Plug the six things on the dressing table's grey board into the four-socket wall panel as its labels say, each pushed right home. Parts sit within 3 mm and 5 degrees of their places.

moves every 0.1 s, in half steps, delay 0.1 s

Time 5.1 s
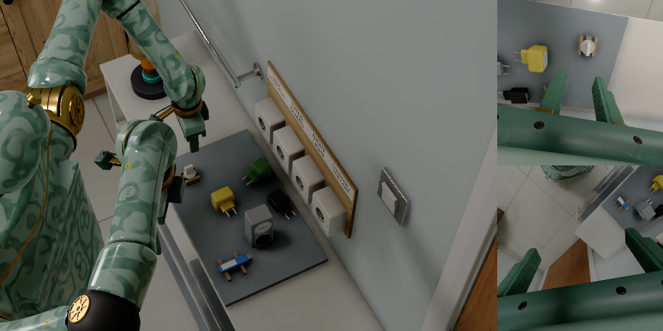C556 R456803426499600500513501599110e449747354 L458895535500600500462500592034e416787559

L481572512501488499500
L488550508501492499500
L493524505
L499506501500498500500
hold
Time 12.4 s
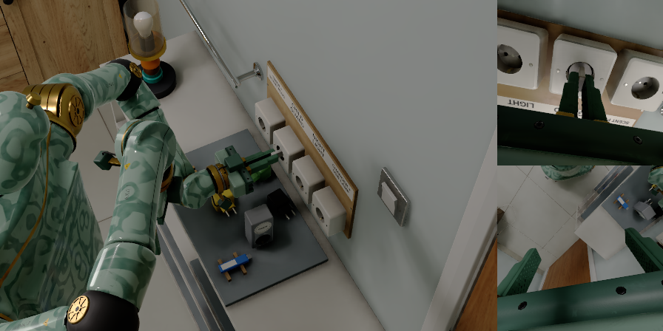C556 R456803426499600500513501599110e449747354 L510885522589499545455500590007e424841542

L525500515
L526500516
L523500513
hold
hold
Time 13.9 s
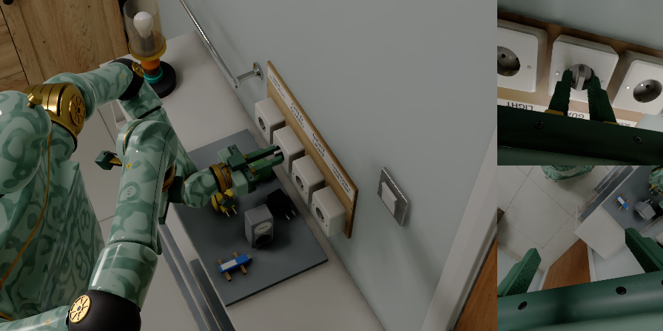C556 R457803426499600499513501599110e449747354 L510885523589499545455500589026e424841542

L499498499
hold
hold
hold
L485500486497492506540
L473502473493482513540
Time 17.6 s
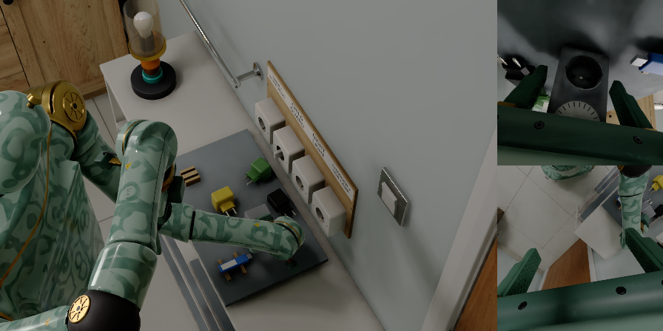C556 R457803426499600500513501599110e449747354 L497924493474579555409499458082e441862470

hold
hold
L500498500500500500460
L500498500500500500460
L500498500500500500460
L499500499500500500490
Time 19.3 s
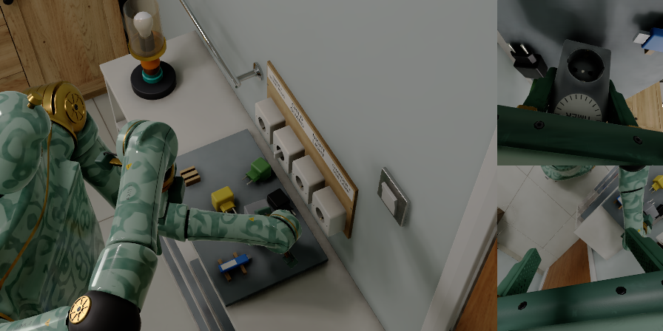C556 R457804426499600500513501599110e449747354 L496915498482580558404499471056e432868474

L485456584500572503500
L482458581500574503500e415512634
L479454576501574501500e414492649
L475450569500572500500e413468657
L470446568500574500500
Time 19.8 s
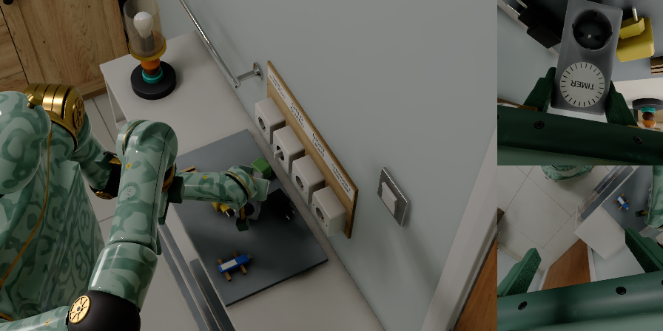C556 R457803426499600500513501599110e449747354 L492903519520580557407498536056e409869509

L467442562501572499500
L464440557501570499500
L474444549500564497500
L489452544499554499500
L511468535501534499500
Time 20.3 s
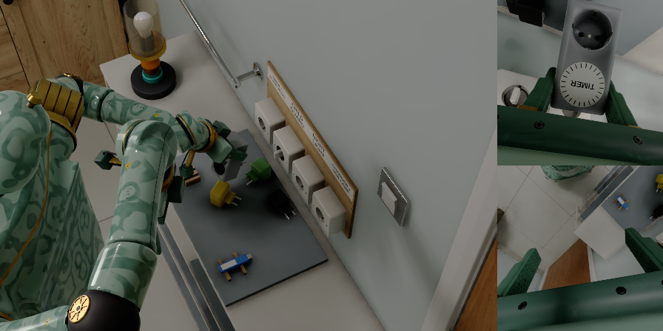C556 R456803427499600500513501599110e449747354 L484888534551579533446500584056e388839545

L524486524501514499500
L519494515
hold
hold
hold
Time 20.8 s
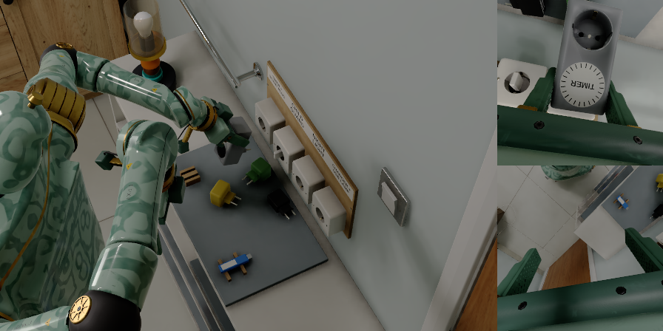C556 R457803426499600499513501599110e449747354 L488886539555579528455500589056e390835548

L491500483e496502499
L484502464503500497500e490512491
L488510442507500490500
L498518425509500481500
L509522413512502475500
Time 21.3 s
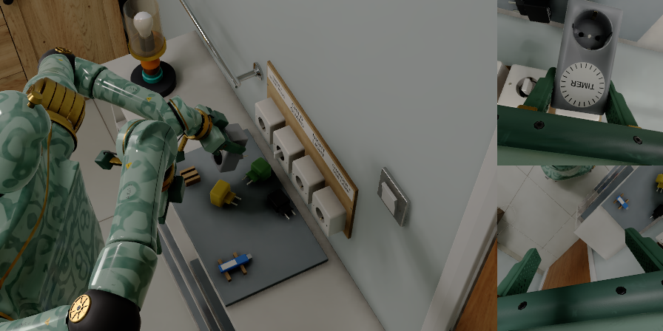C556 R456803427499600499513501599110e449747354 L486887530559575531455499589056e388843542

L513524409513502474500e497576429
L515524410513502474500e500568426
L515526413513500474500e500558426
L512536422512500475500e503546432
L509546437509502481500e505534447
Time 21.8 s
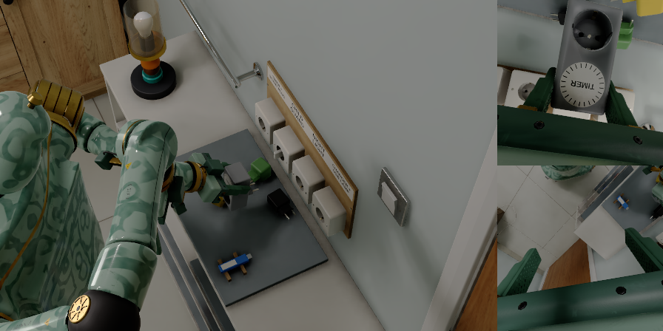C556 R456803426499600499513501599110e449747354 L489895506574555539455498589056e388861522

L504548463507502490500e504520469
L499540486
L499522499
L499508501
hold
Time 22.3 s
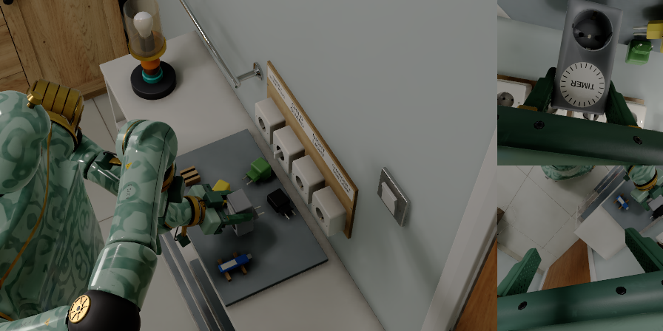C556 R456803427499600499513501599110e449747354 L490904499578548540455497589056e389864518

L499500501
hold
hold
L499506501
L500516500501502499500
L500522500
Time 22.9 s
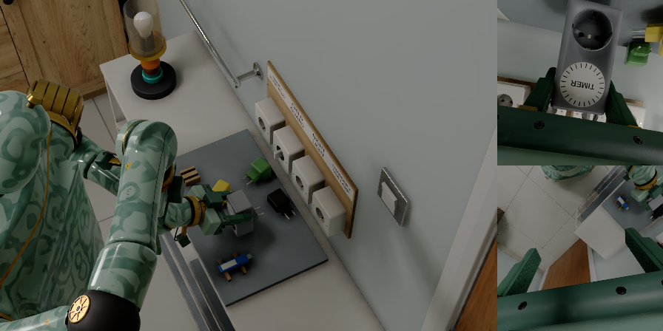C556 R456803426499600499513501599110e449747354 L490906500578548540456497590056e389864518

L500522500
L500520500
L500520500
L499512499
hold
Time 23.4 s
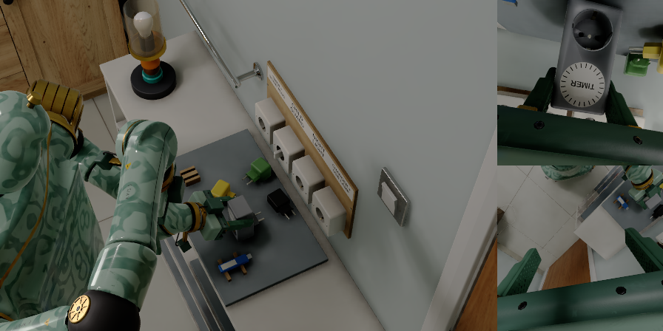C556 R456803426499600500513501599110e449747354 L490911500579547540456497590056e389864517

hold
L499502501499500501520
hold
hold
hold
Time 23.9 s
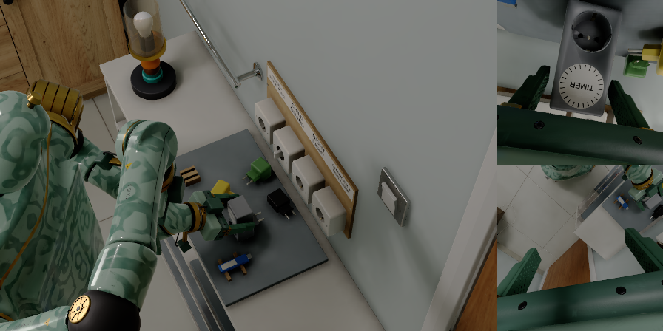C556 R456803426499600499513501599110e449747354 L490911500578548539456498590076e389864517

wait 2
L497518497495500509500
L493536496489498517500
L491548495487498523500e516504501
L491552495487498526500
L491548495487498523500
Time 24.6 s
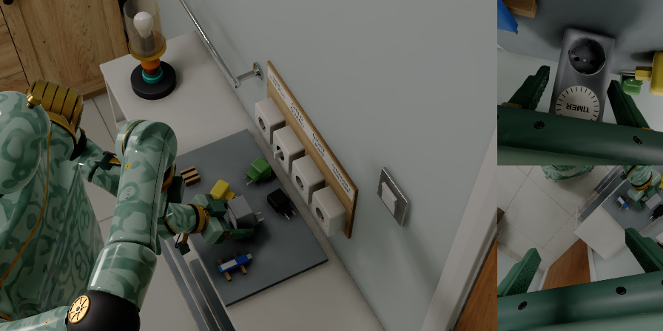C556 R456803426499600499513501599110e449747354 L489919499571561536455499590076e391865516

L493538496488498519500
L494522497
L497506500499500504500
L499500499
hold
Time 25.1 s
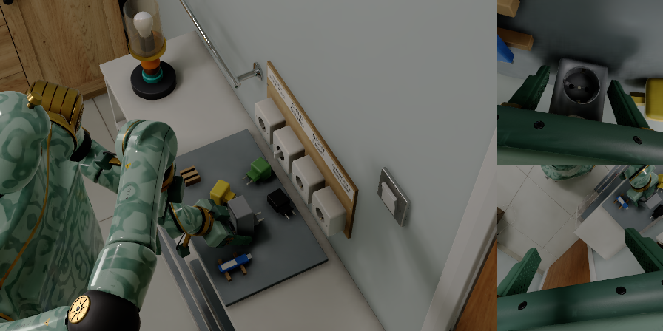C556 R456803426499600499513501599110e449747354 L488926498563570533454499589076e394866516

L500500500500500500460
L500498500500500500460
L500498500500500500460
L500498500500500500490
L500498500500500500490
L500498500500500500490
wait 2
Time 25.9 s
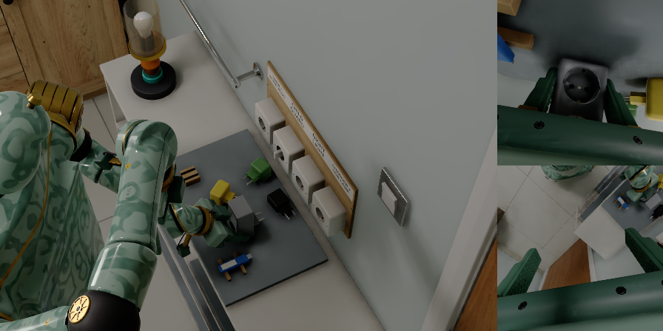C556 R456803426499600499513501599110e449747354 L488926498563571533454499589055e394866516

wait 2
L499480501
L496458507
L494440527e487480535
L491428549e484468553
L489428566e480456563
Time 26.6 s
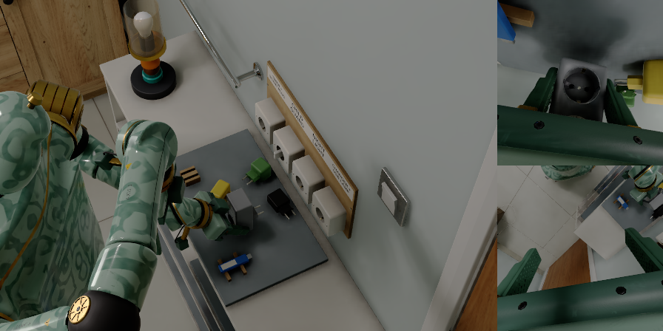C556 R456803426499600500513501599110e449747354 L487919501563571532455499589055e392864519

L486432574
L485436578
L484436580
L484436580501500499500e482424567
L486438577
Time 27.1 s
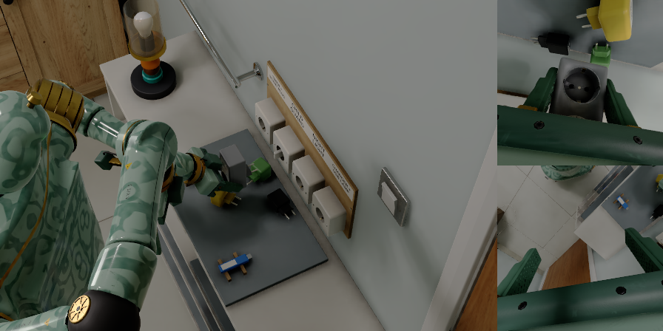C556 R456803426499600500513501599110e449747354 L483899522563571532455500589055e385845541

L497448568
L508458556
L520476540
L525490526
L519496515
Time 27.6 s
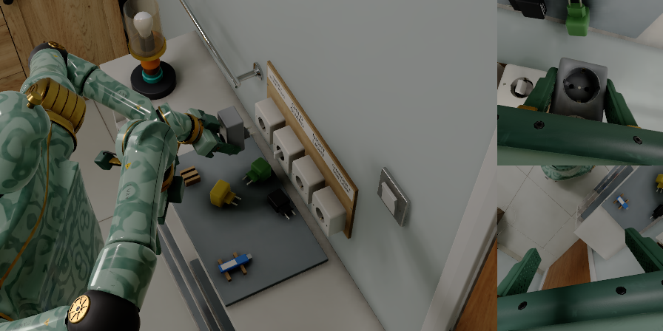C556 R456803426499600500513501599110e449747354 L485888537563570532455500589055e386833549

hold
hold
hold
hold
L510500504e513494507
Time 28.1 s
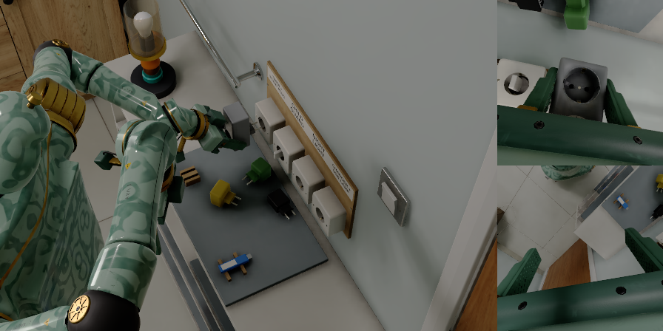C556 R456803426499600499513501599110e449747354 L486888538564570533455500589055e387833549

L522500509
L522500509
L517500508
L513498507
L513496507
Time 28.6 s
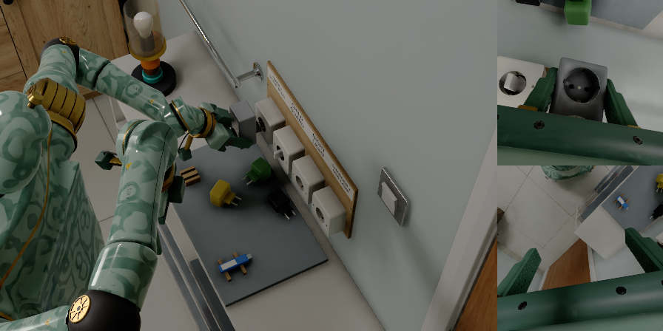C556 R457803427499600499513501599110e449747354 L491888540563570533455500589055e392833550

L513498507
L513500507
L509498502
hold
L504498501500500500500
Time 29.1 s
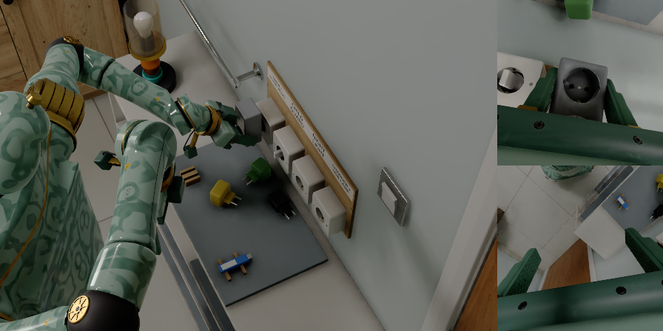C556 R456803426499600500513501599110e449747354 L493888542563570532455500589055e394833551

hold
hold
L512500505
L519500509
L523500513
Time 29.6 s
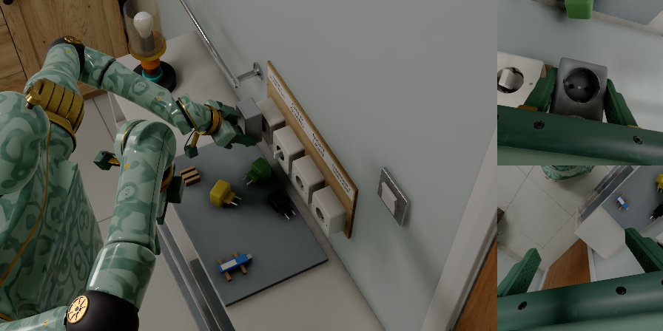C556 R456803426499600500513501599110e449747354 L494888542563571532455500589055e395833551

L525500515
L526500516
L532500518
hold
hold
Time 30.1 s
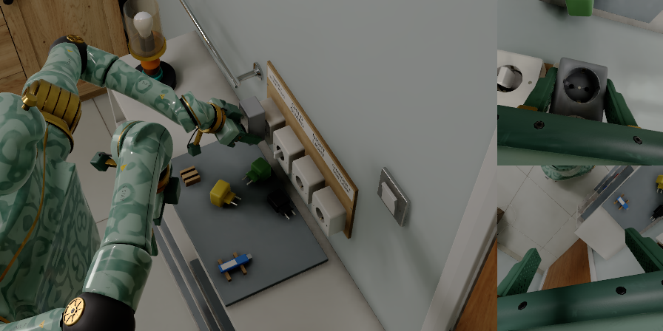C556 R455803426500600500513500599110e448747354 L496888543562571532455500589055e397832551

L526500516
hold
L523500513
L517500511
L509500505
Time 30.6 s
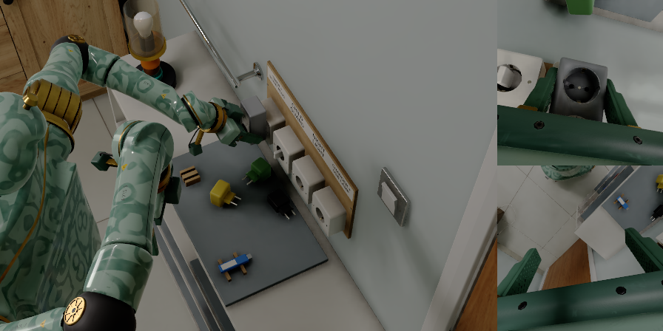C556 R456803426500600500513500599110e449747354 L496888543563571532455500589055e397832551

L501500501
L497500497e494498500
L497500497
hold
L497498497
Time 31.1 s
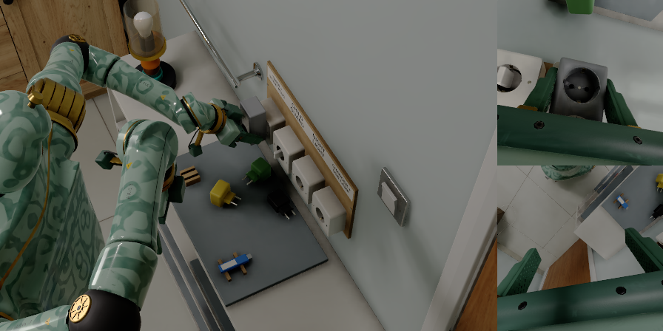C556 R457803427499600499513501599110e449747354 L496888543563570533455500589055e396832551

hold
L494500497500500500518
hold
L496498499
L500498500
hold
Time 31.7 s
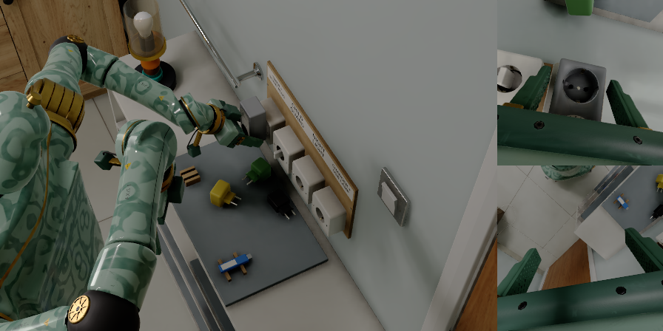C556 R456803426499600499513501599110e449747354 L495888543563570533455500589073e395832551

hold
hold
L487484493500500500503
L472474483499504501500
L455484467497520506500
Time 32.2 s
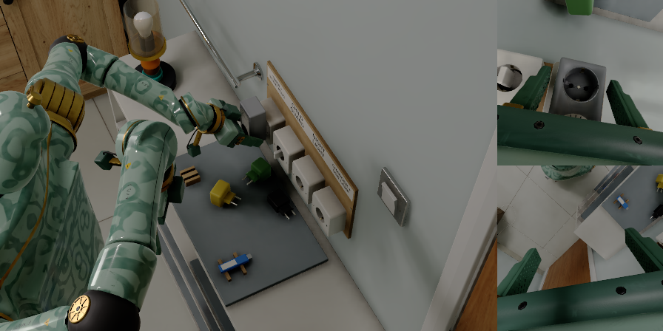C556 R457803427499600499513501599110e449747354 L494886542563570532455500589076e393830552

L443504453496538510500
L445542447496552516500
L457574452497562519500
L459588459498568520500e536450523
L455584467499568518500
